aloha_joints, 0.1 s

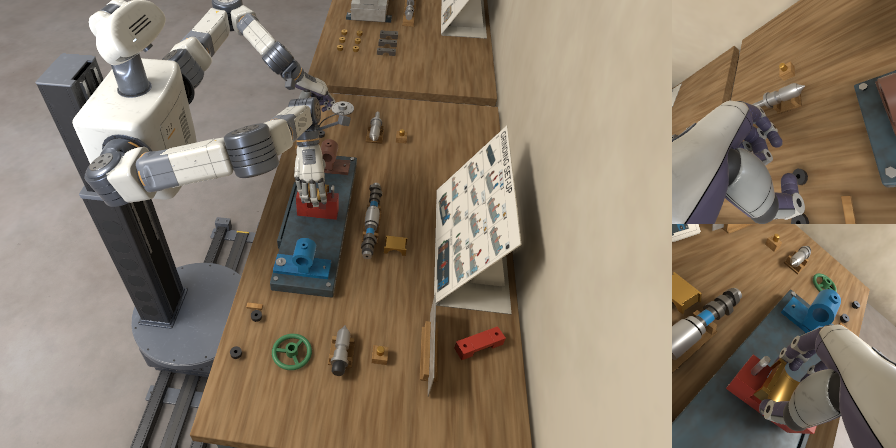R joints 109 0 -112 91 -84 101 -11, 499 2 119, 11 7 -99, 14 -99 -5, 43, tips 20 23 126, 24 76 127, 4 85 125, -17 70 121, -29 82 111. L joints 120 85 -119 138 56 -78 77, 430 342 131, 0 -1 -100, -94 -34 0, 19, tips 17 -23 107, 17 -71 108, 6 -43 75, -10 -40 66, -21 -39 59. Torso joints 640. Base. Camera 689 -1043 1145, -9 67 -74, 99 14 0
[2.090, 1.486, -2.085, 2.407, 0.982, -1.359, 1.338, 0.20, 0.017, -0.023, 0.107, 0.017, -0.071, 0.108, 0.006, -0.043, 0.075, -0.010, -0.040, 0.066, -0.021, -0.039, 0.059, 1.905, -0.002, -1.955, 1.586, -1.462, 1.760, -0.191, 0.45, 0.020, 0.023, 0.126, 0.024, 0.076, 0.127, 0.004, 0.085, 0.125, -0.017, 0.070, 0.121, -0.029, 0.082, 0.111, 0.640, 0.000, 0.000, 0.000]

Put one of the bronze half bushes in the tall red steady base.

[2.092, 1.486, -2.083, 2.408, 0.984, -1.361, 1.338, 0.20, 0.017, -0.023, 0.107, 0.017, -0.071, 0.108, 0.006, -0.043, 0.074, -0.010, -0.040, 0.065, -0.021, -0.039, 0.059, 1.886, -0.028, -1.949, 1.558, -1.475, 1.813, -0.197, 0.29, 0.017, 0.056, 0.116, 0.023, 0.058, 0.123, 0.004, 0.084, 0.125, -0.015, 0.056, 0.117, -0.027, 0.083, 0.111, 0.640, 0.000, 0.000, 0.000]
